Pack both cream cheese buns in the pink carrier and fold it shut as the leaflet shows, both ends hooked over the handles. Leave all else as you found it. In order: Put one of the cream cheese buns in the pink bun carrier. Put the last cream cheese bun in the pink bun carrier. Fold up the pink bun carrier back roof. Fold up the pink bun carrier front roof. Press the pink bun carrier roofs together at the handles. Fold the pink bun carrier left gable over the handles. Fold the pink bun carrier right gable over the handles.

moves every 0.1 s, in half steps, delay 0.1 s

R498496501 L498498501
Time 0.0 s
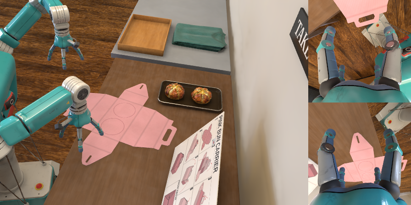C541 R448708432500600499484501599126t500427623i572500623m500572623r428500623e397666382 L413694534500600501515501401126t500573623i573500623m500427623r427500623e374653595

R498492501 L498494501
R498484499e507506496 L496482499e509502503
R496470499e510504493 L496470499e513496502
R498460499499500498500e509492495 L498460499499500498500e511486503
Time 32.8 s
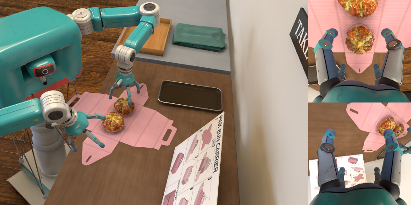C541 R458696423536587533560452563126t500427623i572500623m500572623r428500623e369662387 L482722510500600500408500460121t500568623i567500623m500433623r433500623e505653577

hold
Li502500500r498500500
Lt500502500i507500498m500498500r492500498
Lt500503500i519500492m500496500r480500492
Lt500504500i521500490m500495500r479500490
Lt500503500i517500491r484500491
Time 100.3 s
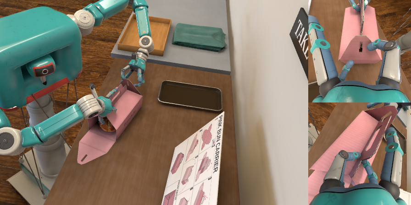C541 R467718484525564573592508462000t500495619i576500622m500508620r425500621e391702414 L486717524467559426419443490047t500531613i595500610m500470611r405500609e483646621

R504500499
R504498499
Lt500501500
hold
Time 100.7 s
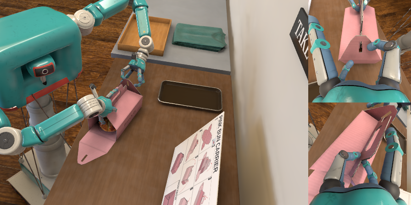C541 R468718484525564573592508462000t500495620i576500622m500507620r425500621e391702414 L486717524467559426419443490048t500531613i595500610m500470611r405500609e483646621

hold
L496500493498500501500
L492500488
R504500499 L490502486498500501500
L492502486498500499500
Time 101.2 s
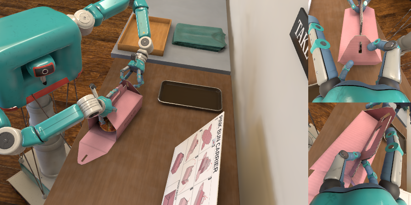C541 R468718484525564573592508462000t500495620i576500622m500507620r425500621e391702414 L485717522467558425419442491048t500531613i595500610m500470611r405500609e484647620

R502500501 L492502488
L495502489
Rt500508495m500490494 L495502491
L498502492
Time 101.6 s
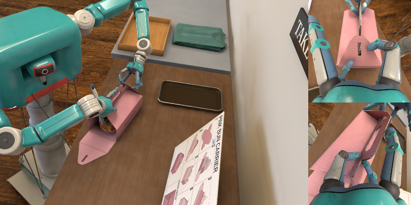C541 R468718484525564573592508462000t500495619i576500622m500507620r425500621e392702414 L484718519467557425419442491048t500531613i595500610m500470611r405500609e485648619

L499500498
L501496504t500500501
L504488513t500500499
L508482521
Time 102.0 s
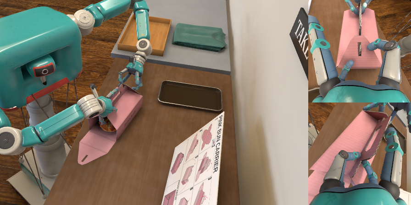C541 R468718484525564573592508462000t500495619i576500622m500507620r425500621e392702414 L484717520467558425419443491048t500531613i595500610m500470611r405500609e485648619

L509480524t500499498
L512480526
L507486517t500500499
hold
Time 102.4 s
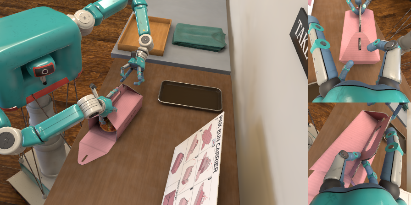C541 R468718484525564573592508462000t500495619i576500622m500508620r425500621e392702414 L486714524467558425419443491047t500530611i595500610m500470611r405500609e481645622

L501498502
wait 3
Rt500505498i501500499m500493497r499500500
Rt500490505i506500497m500510505r494500497
Rt500460510i512500493m500536509r487500493
Rt500445506i512500493m500554505r487500493
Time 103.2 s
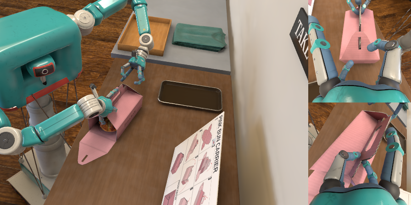C541 R468718484525564573592508462002t500493620i577500621m500509621r423500621e392702414 L486714525467558425419443491047t500531611i595500610m500470611r405500609e481645622

Rt500448499i511500493m500548501r486500491
Rt500471495i511500492m500535495r490500492
Rt500484496m500520495r494500495
hold
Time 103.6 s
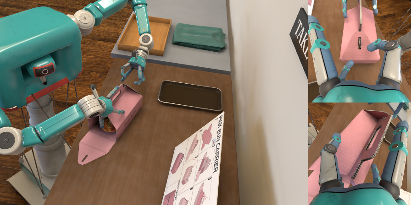C541 R468718484525564573592508462118t500433625i593500611m500565626r406500611e392702415 L486714525467557425419442491047t500531611i595500610m500470611r405500609e481645622

Rt500495498i502500498r497500497
R498496499t500500499m500501499r499500499
R488490472494500500500t500510499m500491499r499500499 L497500497
R472482433485500500500t500512500m500489500e475474453 L495504491
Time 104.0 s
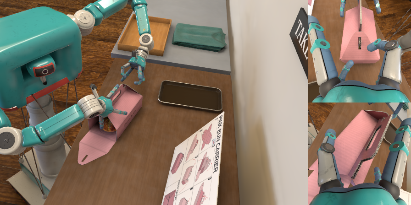C541 R468718483525564572592507462126t500429623i595500610m500571624r405500610e391701413 L486714525467557425419442491047t500531611i595500610m500470611r405500609e481645622

R463478411482498501500t500512500m500490500e464466442 L492506488
R460478408482498501500t500508500m500490500 L492506488
R462482413480500502500t500506500m500489500 L492508488
R465488419478500504500t500505500m500490500 L494508487
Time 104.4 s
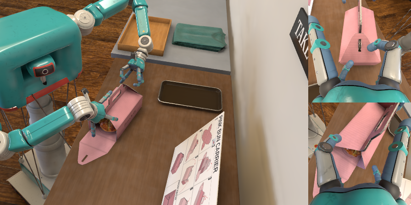C541 R461715467524572565592503462103t500442623i594500610m500559624r405500610e385696404 L485715522467557425419442491047t500531611i595500610m500470611r405500609e483646621

R470498428477500507500t500505500m500490500 L494508487
R473510439473498508500t500506500m500489498 L495506489
R476522449470498511500t500507499m500489495 L494504493
R480530456468500512500t500508500m500490493
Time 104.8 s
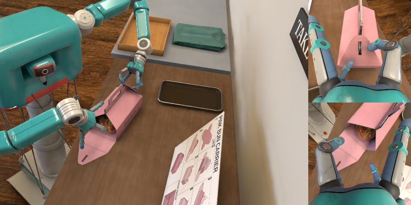C541 R455715450521584551592500462084t500449624i594500610m500546623r405500610e379689397 L484718519467557425419442491047t500531611i595500610m500470611r405500609e485648619

R484534461468500512500t500508498 L498498501501500502500
R485538465467500514500t500507497m500497497
R485538465467500514500t500505497
R483538465467500514500t500505495
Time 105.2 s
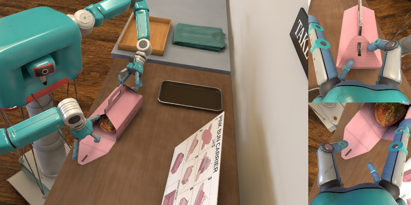C541 R450724439511596526592500462063t500459621i594500610m500536616r405500610e380685395 L484718519467557425419442491047t500531611i595500610m500470611r405500609e486649619

R483538463467500514500t500504498m500498499
R483538465468500512500t500505499i501500499m500493498r500500499
R489526476478500509500t500501499i502500498m500501500r499500499
R495510491489500505500t500500498i503500497r498500498
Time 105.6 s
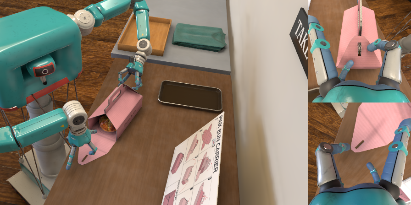C541 R447733431501600503593500462054t500465618i594500611m500532615r406500611e382683396 L484718519467557425419442491047t500531611i595500610m500470611r405500609e486649619

R498500499496500501500m500504501r498500498
Rr497500497
hold
Rr498500498
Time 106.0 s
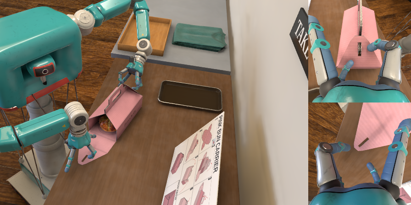C541 R446734430500600500593500462058t500464616i594500610m500536616r407500611e382683396 L484718519467557425419442491047t500531611i595500610m500470611r405500609e486649619

hold
R498512501
R494532502r498500498
R494542502500502500500
R496538501r498500498
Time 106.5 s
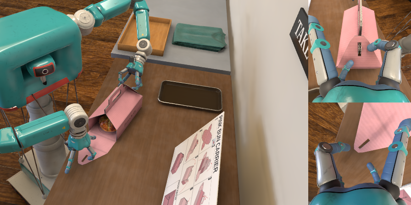C541 R446737430500600500593500462058t500464616i594500610m500536616r408500612e381685397 L484718519467557425419442491047t500531611i595500610m500470611r405500609e486649619

R496532501r496500496
R498524501
R498520501
R500516500
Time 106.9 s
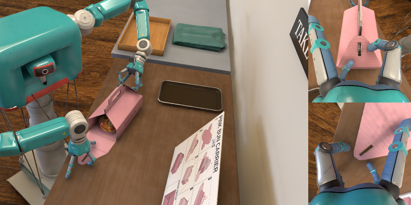C541 R445745431500600500592500461058t500464616i594500610m500536616r408500613e381689398 L484718519467557425419442491047t500531611i595500610m500470611r405500609e486649619

R500514500
hold
Rm500500501
Rt500501502 L502498499
Rt500502501i502500498m500498499
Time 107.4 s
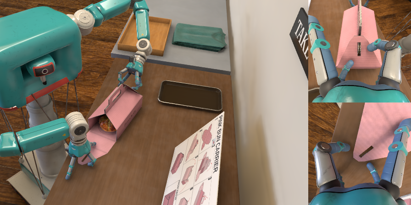C541 R445746431500600500592500461058t500463615i594500610m500535615r408500612e381690398 L484718519467557425419442491047t500531611i595500610m500470611r405500609e486649619

Rt500506497m500494496
Rt500506496
R500510500m500495497
Rm500495499
Rt500501500m500495500
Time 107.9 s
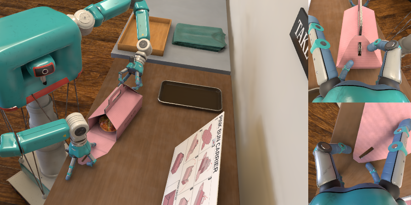C541 R445747431500600500592500461047t500469611i594500611m500530611r408500612e381690398 L484718519467557425419442491047t500531611i595500610m500470611r405500609e486649619

Rt500502500m500495500
Rt500503500m500500501
Rt500503500m500501500
hold
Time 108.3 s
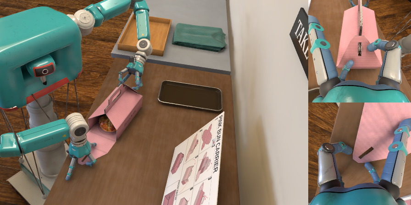C541 R446747431500600500592500461042t500472611i594500610m500527611r407500612e380690398 L484718519467557425419442491047t500531611i595500610m500470611r405500609e486649619

Rt500506500
hold
Rt500502501
Rt500501499i501500499m500496499
Rt500503498i499500501m500492497r499500499
Rt500505497i496500503m500489495r502500502
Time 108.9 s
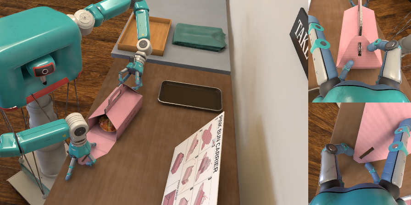C541 R446747431500600500592500461039t500475611i595500610m500527611r407500612e380690398 L484718519467557425419442491047t500531611i595500610m500470611r405500609e486649619

Ri493500505m500490496r505500504
R499496502t500506498i494500505m500491497r506500504
R499488502i495500504r507500505
R499480502502500499500i495500504m500492497
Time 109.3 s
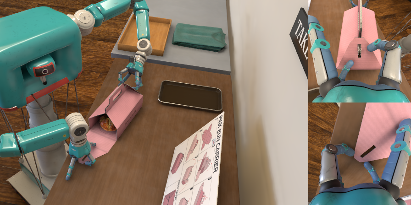C541 R445747430500600500592500461033t500477610i592500612m500524610r411500614e380690398 L484718519467557425419442491047t500530611i595500610m500470611r405500609e486649619

R499472504504500499500t500506497i495500504r506500504
R502460508507500496500t500506497i494500504m500492497r506500504e497480490 L498498501
R504452507511500495500t500504499m500495498r505500503
R503446511515500493500t500503500i495500503m500496499r504500502
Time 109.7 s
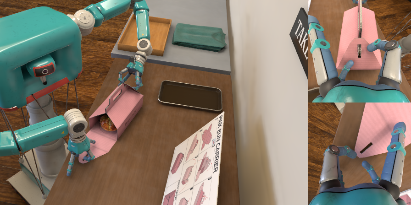C541 R446740431502600504592500461020t500482608i587500616m500516607r417500618e380687397 L484718519467557425419442491047t500530611i595500610m500470611r405500609e485649619

R505444515517500493500t500500503i511500491m500500504r486500489
R503462511t500501503i512500491r485500489
Rt500502503m500499504
Rt500504501m500497501 Lt500501501
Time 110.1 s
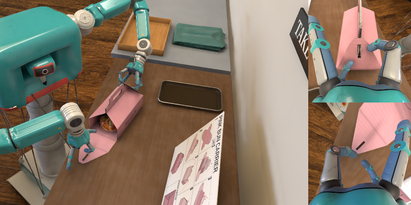C541 R447732434506599512592500461018t500484611i594500610m500516610r407500611e379685395 L484718519467557425419442491047t500530611i595500610m500470611r405500609e485649619

Rt500505500m500496500
Rt500505500m500495500
Rt500494500m500506500
Rt500484500m500515500
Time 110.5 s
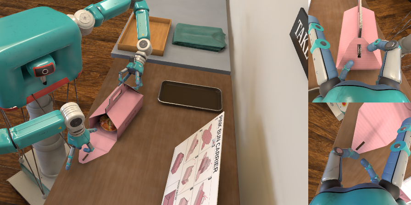C541 R447732434505599512592500461010t500488611i596500608m500512611r404500609e379685395 L484718519467557425419442491047t500531611i595500610m500470611r405500609e485649619

Rt500479503m500523505
Rt500482505m500519505
hold
R498496501
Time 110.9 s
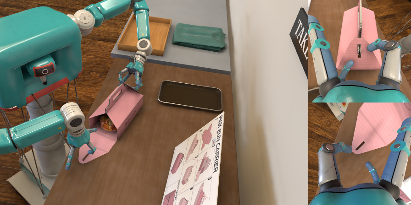C541 R447732434505599512592500461052t500467615i596500608m500533615r404500609e379685395 L484718519467557425419442491047t500531611i595500610m500470611r405500609e485649619

R497498497496500501500 Lt500501501
R493500483485500507500 Lt500501502
R488502472478500511500
R490500480483500507500 Lt500500501
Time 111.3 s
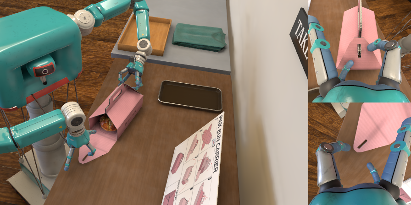C541 R446732431502600505592500461058t500464616i596500608m500536616r404500609e380684395 L484718519467557425419442491048t500531612i595500610m500470611r405500609e485649619

R496498493492500502500 Lt500500501
R498498499
Lt500500501
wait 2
R502520506 Lt500499501
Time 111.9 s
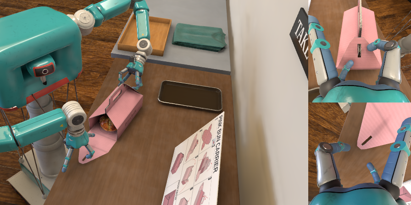C541 R445732429500600500592500461058t500464616i596500608m500536616r404500609e381682395 L484718519467557425419442491047t500530612i595500610m500470611r405500609e485649619

R505540509
R505546509
R504542507 Lt500500501
R502536506500498500500
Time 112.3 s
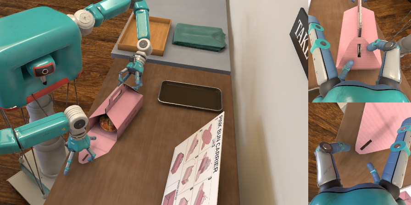C541 R446741431500600500592500461058t500464616i596500608m500536616r404500609e381687397 L484718519467557425419442491047t500530613i595500610m500470611r405500609e485649619

R500526500
R498520501
R498518501
Lt500501501
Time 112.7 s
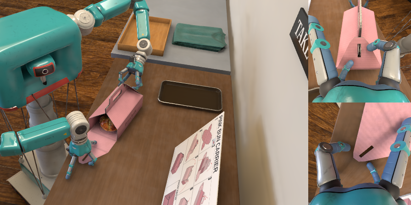C541 R446746431500600500592500462058t500465616i596500608m500536616r404500609e381689398 L484718519467557425419442491047t500530613i595500610m500470611r405500609e485649619

Rm500500501
hold
R498512501t500500502
Rt500502500m500495496
Rt500506496m500494496 Lt500502501
hold
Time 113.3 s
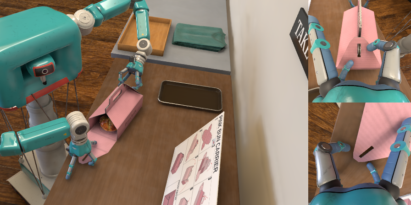C541 R446746431500600500593500462057t500465615i596500608m500535615r404500609e381689398 L484718519467557425419442491047t500530613i595500610m500470611r405500609e485649619

Rm500495499
Rm500495500
Rm500495500
R498502501t500502500m500495500
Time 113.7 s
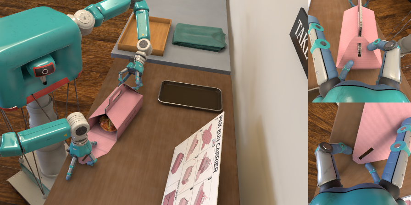C541 R446747431500600500592500462044t500470611i596500608m500528611r404500609e381690398 L484718519467557425419442491048t500531613i595500610m500470611r405500609e485649619

Rt500503501m500500501
hold
Rt500503501
Rt500505500
Rt500503500
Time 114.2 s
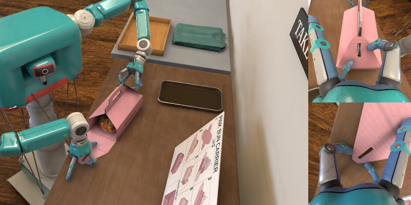C541 R446747431500600500592500462039t500474611i596500608m500527611r404500609e381690398 L484718519467557425419442491048t500531613i595500610m500470611r405500609e486649619

Rt500502499i499500501m500496499
Rt500502499i497500502m500493498r504500503 L500498500
R500500500i496500503r505500504
R498494501t500503499i496500503r505500504
R498486501t500504499i495500504r504500503
R499476502502500499500i495500504r505500504
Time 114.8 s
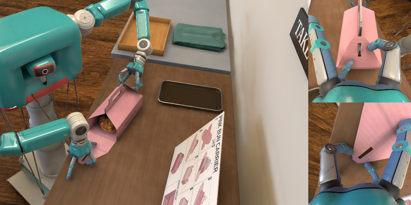C541 R446746431500600500592500462039t500473611i593500611m500526611r409500613e381689398 L484718519467557425419442491048t500531613i595500610m500470611r405500609e485649619

R501468502506500498500i495500504r505500504
R502458506509500495500i494500504m500495498r505500504
R503450510513500494500i494500504r504500503
R505444515515500493500i495500503m500494497r502500501
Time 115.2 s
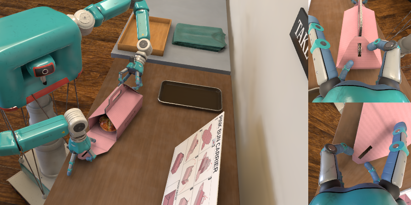C541 R446738432503600507592500462038t500474611i586500616m500526611r414500617e380687396 L484718519467557425419442491048t500531613i595500610m500470611r405500609e485649619

R506442521515500493500i496500502m500495498
R509444524515500493500m500494498
R511446528513500494500r502500501
R512446532513500494500t500504498i498500501m500493497r503500502
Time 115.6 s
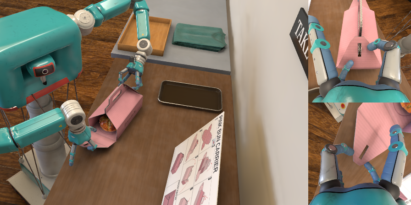C541 R448728437507598516592500462037t500475611i582500618m500525611r415500617e380685396 L484718519467557425419442491048t500531613i595500610m500470611r405500609e485649619

R512450532511500497500t500502499i499500501m500495498r503500502e514484504
R506470519m500496498r502500501e509486502
R502488506502500499500t500502499i501500500m500496498
Rt500503500r500500499
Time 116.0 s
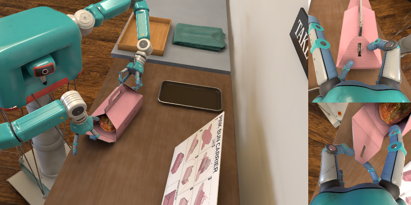C541 R450720442509597522592500462033t500476610i582500619m500523610r419500619e382681396 L484718519467557425419442491048t500531613i595500610m500470611r405500609e485649619

Rm500497499r499500499
R498500501t500502500
R496510493498500501500t500500499m500499500r500500501
R493522485494500502500t500498499m500501500
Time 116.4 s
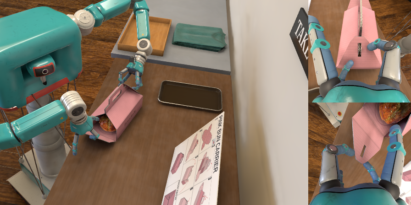C541 R450720441509597522592500462032t500477611i582500619m500522610r418500618e382681396 L484718519467557425419442491048t500531613i595500610m500470611r405500609e485649619

R490528482494500502500t500497500m500503500r501500501
R490528482494500502500t500496500m500504500
R490530480494500502500t500495500m500505500
R492530479492500502500t500495501i506500496m500506501r493500495
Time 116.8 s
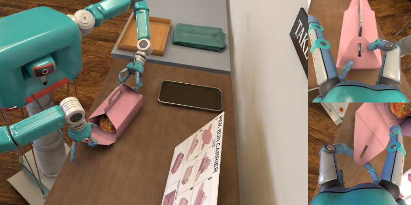C541 R448727437507598518592500462040t500472610i582500619m500526610r419500619e379684395 L484718519467557425419442491048t500531613i595500610m500470611r405500609e485649619

R491532478492500502500t500498501i510500493m500505501r491500494
R490534480494500502500i511500492m500503501r490500493
R490536482493500504500i508500494r491500493
R492538486493500504500i505500496r493500495
